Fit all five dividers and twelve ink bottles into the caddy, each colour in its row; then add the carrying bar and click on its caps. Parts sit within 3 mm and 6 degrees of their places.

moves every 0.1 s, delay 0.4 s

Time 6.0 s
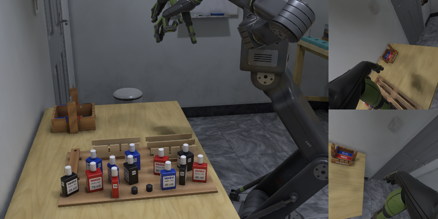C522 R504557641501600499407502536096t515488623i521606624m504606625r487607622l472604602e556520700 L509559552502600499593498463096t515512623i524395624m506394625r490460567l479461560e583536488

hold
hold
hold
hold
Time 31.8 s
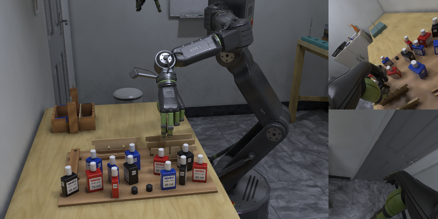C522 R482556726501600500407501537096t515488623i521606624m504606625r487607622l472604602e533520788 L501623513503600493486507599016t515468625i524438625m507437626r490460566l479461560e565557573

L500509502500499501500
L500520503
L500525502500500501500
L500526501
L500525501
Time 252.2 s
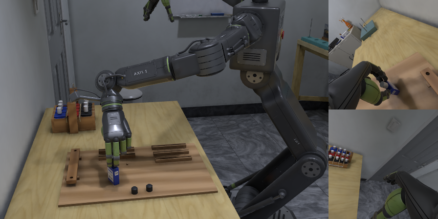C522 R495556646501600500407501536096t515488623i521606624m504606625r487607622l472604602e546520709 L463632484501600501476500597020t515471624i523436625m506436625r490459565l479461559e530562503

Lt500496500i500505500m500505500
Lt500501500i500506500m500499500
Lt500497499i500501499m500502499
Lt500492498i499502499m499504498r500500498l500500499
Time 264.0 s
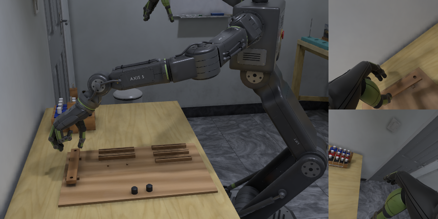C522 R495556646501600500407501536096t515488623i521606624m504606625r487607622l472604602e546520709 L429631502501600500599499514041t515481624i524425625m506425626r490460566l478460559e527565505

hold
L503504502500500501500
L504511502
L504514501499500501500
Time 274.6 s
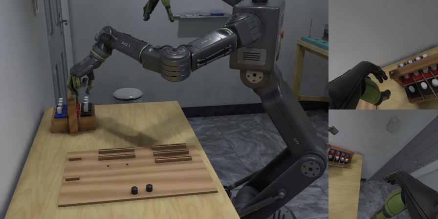C522 R495556646501600500407501536096t515488623i521606624m504606625r487607622l472604602e546520708 L428610565496600506592501539025t515473625i524433625m506432625r490459566l479461559e511570521

L530508458499490499500
L530509458500490499500
L530509457500489499500
L529508457499489499500
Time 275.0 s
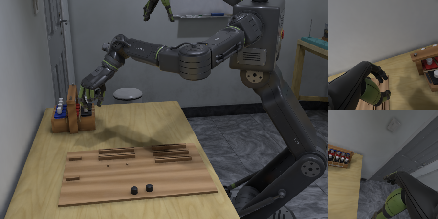C522 R495556646501600500407501536096t515488623i521606624m504606625r487607622l472604602e546520708 L441615546496600504585501553026t515474624i524433625m506432625r490460566l479461559e524565508

L529508457499490498500
L530508457499490498500e525479493
L530509457499490499500
L530509457500490500500
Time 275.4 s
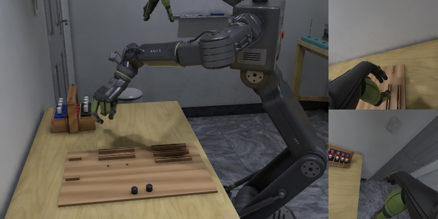C522 R495556646501600500407501536096t515488623i521606624m504606625r487607622l472604602e546520709 L455620525496600503574501568026t515474624i524433625m506432625r490460566l479461559e540552498

L530508457500490499500
L529508457499489499500
L529508458499489499500
L530508458499490499500
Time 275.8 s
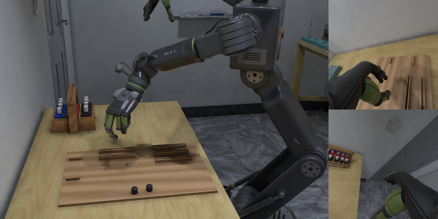C522 R495556646501600500407501536096t515488623i521606624m504606625r487607622l472604602e546520709 L467623508498600502564500577026t515474624i524433625m506432625r490460566l479461559e549545497

L528512460499490499500
L523518466500490499500
L516523477500491499500
L507526491499495499500
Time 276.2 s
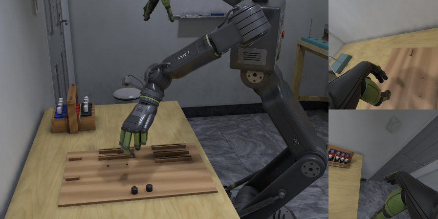C522 R495556646501600500407501536096t515488623i521606624m504606625r487607622l472604602e546520709 L481628486499600501549500587026t515474624i524433625m506432625r490460566l479461559e558536496

L502519499499498500500
L501507501500499500500
hold
hold
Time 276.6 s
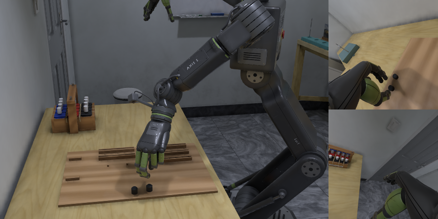C522 R495556646501600500407501536096t515488623i521606624m504606625r487607622l472604602e546520709 L490636474500600501538499593026t515474624i524433625m506432625r490460566l479461559e557536496

L501500501
L501505501
L501510501
L501511501
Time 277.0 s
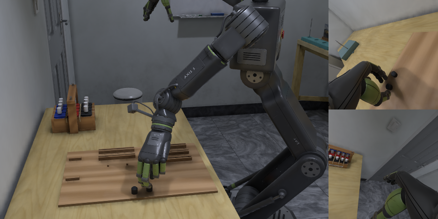C522 R495556646501600500407501536096t515488623i521606624m504606625r487607622l472604602e546520709 L490641473501600500536499593026t515474624i524433625m506432625r490460566l479461559e554539496

L501509501
L501504500
L501500501
hold
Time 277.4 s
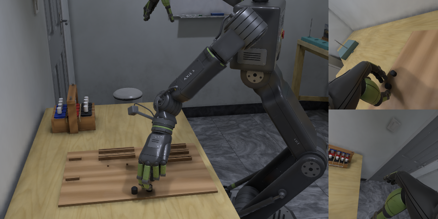C522 R495556646501600500407501536096t515488623i521606624m504606625r487607622l472604602e546520709 L490644473501600500536499593026t515474624i524433625m506432625r490460566l479461559e553541496

hold
hold
Lt500495499i499502499m500502499
Lt500498500i500502500m500502500
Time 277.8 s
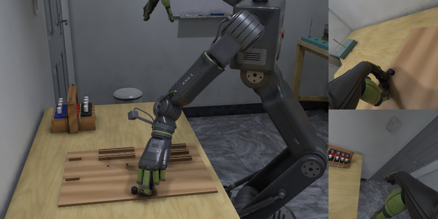C522 R495556646501600500407501536096t515488623i521606624m504606625r487607622l472604602e546520709 L490647473501600500536499593026t515474624i524433625m506432625r490460566l479461559e552542496

L501499501t500494499i499503500m500502500
Lt501489497i499506499m500505499r500500497l500500497
Lt500501500i500499500m500499500r500500501l501500500
Lt500500501i501503500m500504500r500500501l500500501
Lt499506502i501498501m500503501
Lt500504501
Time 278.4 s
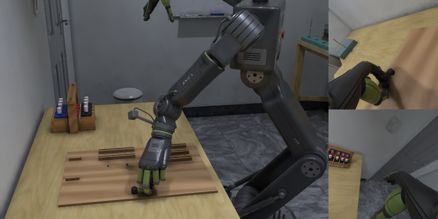C522 R495556646501600500407501536096t515488623i521606624m504606625r487607622l472604602e546520709 L490647473501600500536499593021t515471624i524435625m506434625r490460566l479461559e552542496

Li500497500m500504500
Lm500505500
Lm500505500
Lm500505500
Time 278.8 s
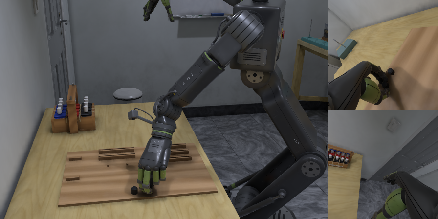C522 R495556646501600500407501536096t515488623i521606624m504606625r487607622l472604602e546520709 L490647473501600500536499593016t515469624i524437625m506438625r490460566l479461560e552542496

Lm500505500
Lm500505500
Lt500493499i499503500m500502499
Lt501484496i499507499m499504497r500500497l501500498
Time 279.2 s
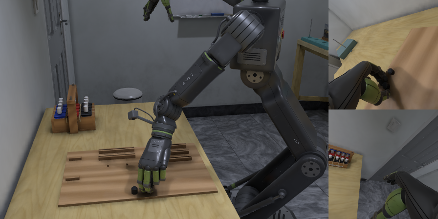C522 R495556646501600500407501536096t515488623i521606624m504606625r487607622l472604602e546520709 L490647473501600500536499593018t515472624i524434625m506443625r490460566l478461560e552542496

Lt501485496
L500496502i499505499m499507497r500500497l501500497
L497487506499501500500t499490497i499505498m500510495r500500497l501500497
L492477513499503500500t499488496i499507497m500511494r500500497
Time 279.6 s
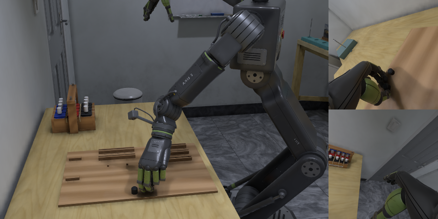C522 R495556646501600500407501536096t515488623i521606624m504606625r487607622l472604602e546520709 L490647473501600500536499593015t516471624i524435625m507447625r490460566l478461560e552542496

L482476526500504500500t499485495i499507497m499512494r500500497l500500498
L474480537500505500500i499506498r500500497l500500498
L470483543499506500500t500481493i499506498l500500498
L469484544499506500500t500484495i499507498m500506497r500499497l500499498
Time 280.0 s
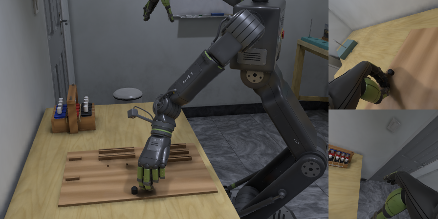C522 R495556646501600500407501536096t515488623i521606624m504606625r487607622l472604602e546520709 L489645474501600500536500593009t517466623i523439625m506446625r490460563l479461557e552541496

L469484544500506500500i499512497m501500501l500499498
L469483543500506500500t501488496i498513496m501499501l500499498
L470483543500506501500t501488496i498515496m501501501r499499499
L470483543500506501500t501487496i497515495m500502500l500499499
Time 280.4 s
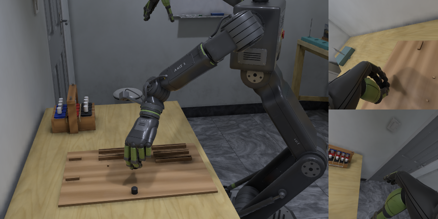C522 R495556646501600500407501536096t515488623i521606624m504606625r487607622l472604602e546520709 L477635491501600499544501590001t515462622i523437625m505455621r491460559l479461554e548545497

L470483543499506500500r499499499
L469483543499506500500t500485495i497515495r500498499
L470483542500506500500
L470483543500507501500e467518522
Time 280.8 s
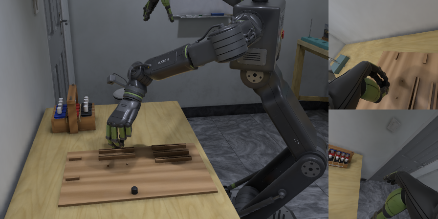C522 R495556646501600500407501536096t515488623i521606624m504606625r487607622l472604602e546520709 L463628510500600499552501585001t515462623i525438625m506455622r490459557l479459552e539554499

L470483544499507501500t501484494m500501500
L470482543499506501500
L470483543500506500500i496515494
L470483543500506500500
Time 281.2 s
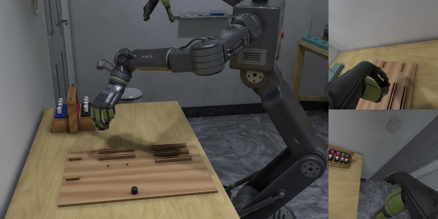C522 R495556646501600500407501536096t515488623i521606624m504606625r487607622l472604602e546520709 L450622526501600498559501581001t515463623i525438626m506455623r490458556l478459551e528563505

L470483543499506501500
L470483543499506501500t502484494i497516494m500500501
L470483544500506501500
L472485540500506501500t502481493i497517493m500501500
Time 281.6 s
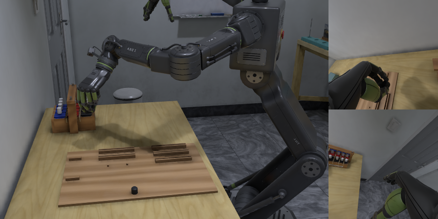C522 R495556646501600500407501536096t515488623i521606624m504606625r487607622l472604602e546520708 L436615545500600497566502575001t515463623i525438626m506455623r490457556l478459551e514569517

L480497529499505501500t502478491i497519492
L489509517499503501500t503475490i497520492m500503498
L497509507500502501500
L501503501t502483494i497517494m500499500
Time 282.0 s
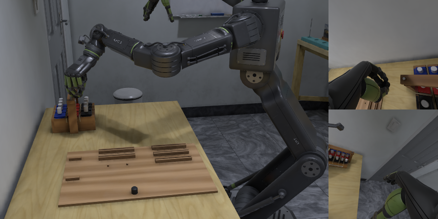C522 R495556646501600500407501536096t515488623i521606624m504606625r487607622l472604602e546520708 L420608566500600497574502567001t515463623i524438625m505456624r490457556l478459551e498570539

Lt502485494
Li496517493m500499501
hold
L502500499500500501500
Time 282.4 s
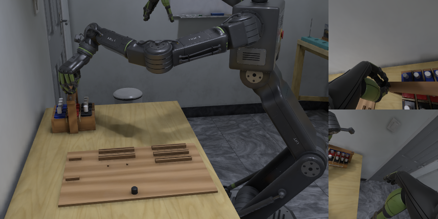C522 R495556646501600500407501536096t515488623i521606624m504606625r487607622l472604602e546520708 L415610572499600496577503564000t515462624i525438626m506455623r490457556l478459551e497571543

L502502498501500502500e501499496
L502503497
L502503498
L502505500t502483494m501498501
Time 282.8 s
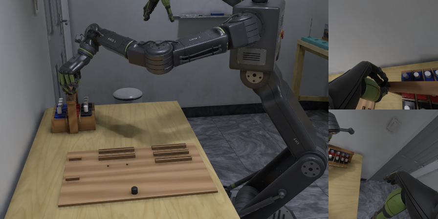C522 R495556646501600500407501536096t515488623i521606624m504606625r487607622l472604602e546520708 L416610572499600496577503564001t515463624i524438625m505455624r490457556l478459551e497571543

L501504501
L501504501
L501504501
L501504501m500497502
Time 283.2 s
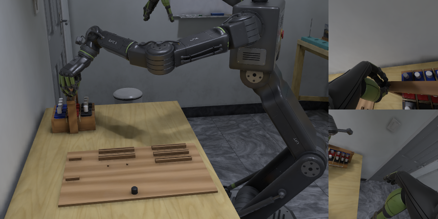C522 R495556646501600500407501536096t515488623i521606624m504606625r487607622l472604602e546520708 L416612571497600497577504564001t515463624i523438625m505455624r490457556l478459551e498571541

hold
L501499501t502479491i497519492m500499501
Lt502478491i497520492m500500499
hold
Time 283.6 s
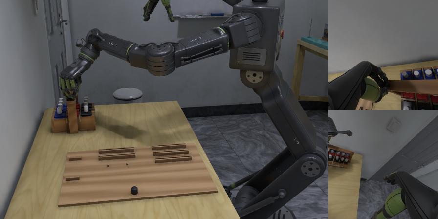C522 R495556646501600500407501536096t515488623i521606624m504606625r487607622l472604602e546520708 L416615571497600497577504564001t515463624i523439625m506455624r490457556l478459551e498572541

Lt503478491
hold
hold
Lt504476490i497521491
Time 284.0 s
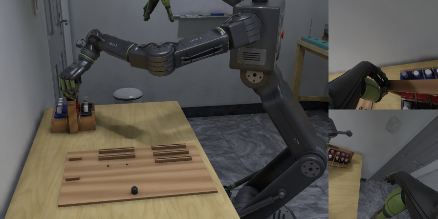C522 R495556646501600500407501536096t515488623i521606624m504606625r487607622l472604602e546520708 L416615571497600497577504564001t515463624i523439625m506455624r490457556l478459551e498572542

L501501500
L501503500i497522491m500501501
L501505501
L501507501
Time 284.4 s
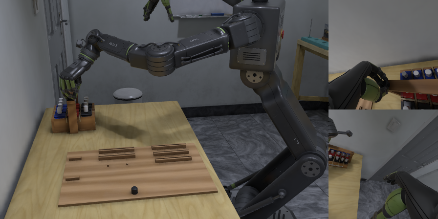C522 R495556646501600500407501536096t515488623i521606624m504606625r487607622l472604602e546520708 L416615571497600497577504564001t514463624i523439625m506455623r490457556l478459551e498572542

L501509501i493520491m500502499
L501511501t510478490i492520490m500502498
L502513501
L501499500t509477490i494509496m499508494
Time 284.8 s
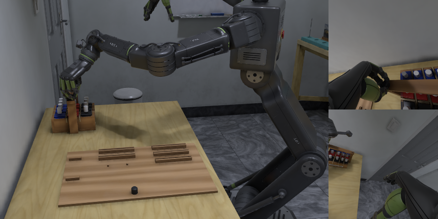C522 R495556646501600500407501536096t515488623i521606624m504606625r487607622l472604602e546520708 L416615571496600497577505564000t511461623i528442625m506454625r490457556l478459551e498572542

hold
L500500500t506477490i498516495m499507496
hold
hold
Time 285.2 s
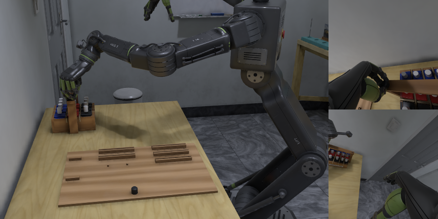C522 R496556646501600500407501536096t515488623i521606624m504606625r487607622l472604602e546520708 L416615572496600497577505564000t510460622i524440625m505456623r490457556l478459551e498573542

Lt502477489m498507495
L501500502
L501499502
Lt500487495i497509497m499503498
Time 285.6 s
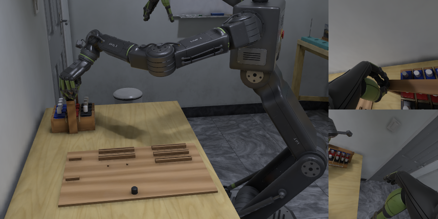C522 R495556646501600500407501536096t515488623i521606624m504606625r487607622l472604602e546520708 L416615571497600497577504564000t514461623i526438626m506456623r490457556l478459551e498573542

Lt500499500i500501500m500500501
Lt500502500i500498500m501498501
Lt500504500i500496500m501495501
L501499502t499508500i500492499m503482503r500501502l500501501
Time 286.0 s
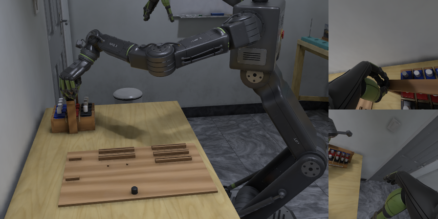C522 R495556646501600500407501536096t515488623i521606624m504606625r487607622l472604602e546520708 L416615571497600497577504564000t515461623i526438626m506457622r490457556l478459551e498573542

L501498502t499509500i499490499m501482502r500501504
Lt500507501i498496500m501481502l501502505
Lt500504501i498502500m500483501r500501506
Lm498491501l500501503
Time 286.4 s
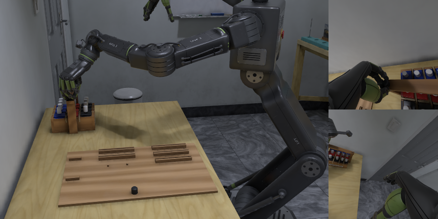C522 R495556646501600500407501536096t515488623i521606624m504606625r487607622l472604602e546520708 L416615571497600497577504564004t516465623i526435626m506456622r490457556l478459551e498573542

Lm499497501r500501505l500500502
L502497500m499502500r500501503l500500502
L502495500r500500502
L502494500l500500502
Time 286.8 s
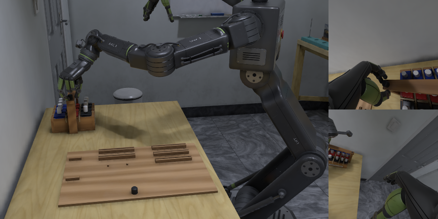C522 R495556646501600500407501536096t515488623i521606624m504606625r487607622l472604602e546520708 L415615572497600497577504564028t515473624i524431625m508430625r490459563l479461556e498572542

L501496501m500501500
L501498501l500500502
hold
hold
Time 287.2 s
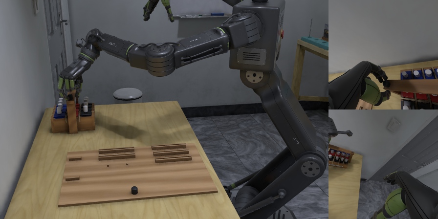C522 R495556646501600500407501536096t515488623i521606624m504606625r487607622l472604602e546520708 L416614571497600497577504564026t515474624i524432625m507432625r490460566l478461558e498572542

hold
Lt500495500i500505500m500504500
hold
Lt500495500i500505500m500504500
Lt500496500i500501500m500504500
Lt500496500m500504500
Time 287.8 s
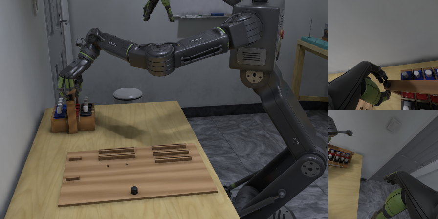C522 R495556646501600500407501536096t515488623i521606624m504606625r487607622l472604602e546520708 L416614571497600497577504564026t515474624i524432625m507433625r490460566l478461560e498572542

Lt500496500m500504500
Lt500495500m500505500
Lt500495500m500505500
Lt500500499m500505500
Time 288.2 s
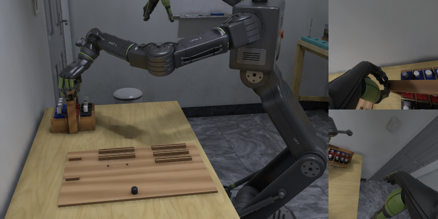C522 R495556646501600500407501536096t515488623i521606624m504606625r487607622l472604602e546520708 L416614571497600497577504564016t515468624i524436626m507438625r490460566l478461560e498572542

Lt500498499i499502499m500501499
Lt501488496i499507498m499505497r500500499l501500499
Lt502477491i498512496m499508495r500500497l501500497
Lt504471487i498515495m499512494
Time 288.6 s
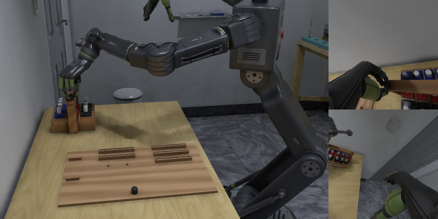C522 R495556646501600500407501536096t515488623i521606624m504606625r487607622l472604602e546520708 L416614571497600497577504564010t515464625i524435626m507443626r490460566l478461560e498572542

Lt504477490m500507496r500500497
Lt505485494i497514496m500501500r500500497l501500497
Lt506488496m500500501
Lm500501500r500500497
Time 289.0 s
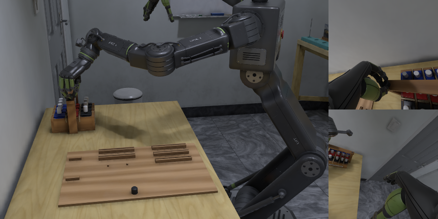C522 R495556646501600500407501536096t515488623i521606624m504606625r487607622l472604602e546520708 L416614571497600497577504564002t513459623i525436625m506449622r490460563l479461557e498572542

Lt507483493i496517494m500503498r500500497l500500498
L501501500t506484494m500501499l500500498
L501503500t506486495i497515495r500499497l500500498
L501505500t506483493i497516494l500499498
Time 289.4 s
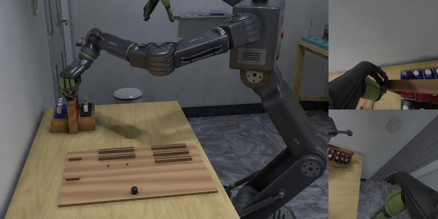C522 R495556646501600500407501536096t515488623i521606624m504606625r487607622l472604602e546520708 L416614572497600497577504564000t513458623i525435626m506451621r490460561l479461555e498572542

L501507500t507480491i497518494m500502499
L501508500t507478490m500502498r499499499
L501510500i497518493m500503498l500499499
L500512500i497519493r499499499
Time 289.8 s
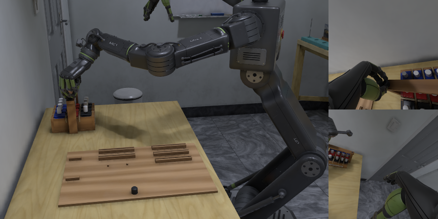C522 R495556646501600500407501536096t515488623i521606624m504606625r487607622l472604602e546520708 L416614571497600497577504564000t513459623i524435626m506452621r491459558l479461553e498572542

L500512500
L500500500500500500500t504476489i497516495m500502499r500498499l500499500
L500499501500500499500
hold
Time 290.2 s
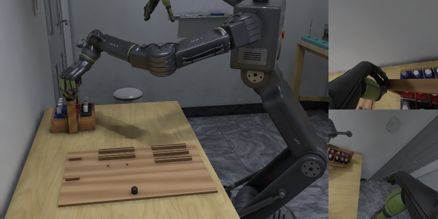C522 R496556646501600500407501536096t515488623i521606624m504606625r487607622l472604602e546520708 L416615571496600497577505564000t514459623i524436625m506453620r490458556l478459551e498573542

L501500501
hold
hold
L501498501500500499500
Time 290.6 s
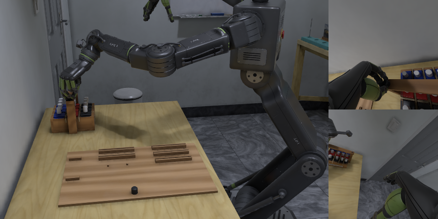C522 R495556646501600500407501536096t515488623i521606624m504606625r487607622l472604602e546520708 L416615571496600497577505564000t514459623i524436626m506453620r490457556l478458551e498573542

L501496501
hold
hold
hold
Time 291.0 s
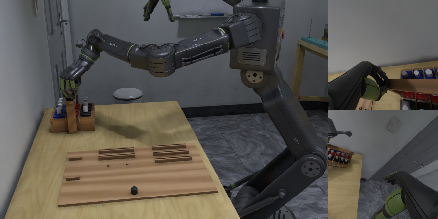C522 R495556646501600500407501536096t515488623i521606624m504606625r487607622l472604602e546520708 L416615571496600497577505564000t514459623i524435626m506453621r490457556l478458551e498573542

hold
Lt504483493i498515495m500501500
Lt504484494i498514496
hold
hold
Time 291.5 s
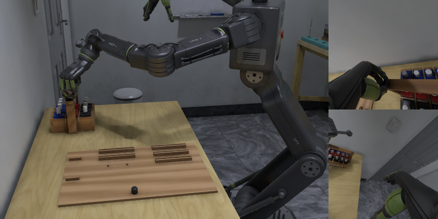C522 R495556646501600500407501536096t515488623i521606624m504606625r487607622l472604602e546520708 L416615571497600497577504564000t514459623i524435626m506452621r490457556l478458551e498573542

Lt502491497i498507498
Lt500500499i500501500m500500499
Lt500502500i500498500m500498500
Lt500504500i500496500m500495501
Lt500509500i499493499m501486502r500501502l500501501
Lm501482504r500504504l500500503
L501499501t500507501i499500500m500480505r500501505l500501503
Li499506500m500481505r500501503l501502506
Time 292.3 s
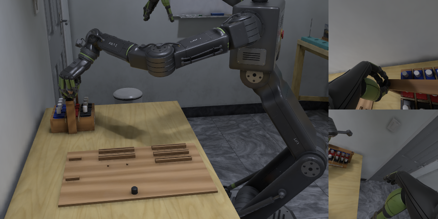C522 R495556646501600500407501536096t515488623i521606624m504606625r487607622l472604602e546520708 L416614571497600497577504564005t515462624i525432626m506452621r490457556l478458551e498572542

L501491500t501502501m500495502r500500506
L503476498m500503500l500500503
L511474487500499500500t501502500i500500499m500504500r500501505l500500502
L521487470500498500500t500502500i500499500r500500502
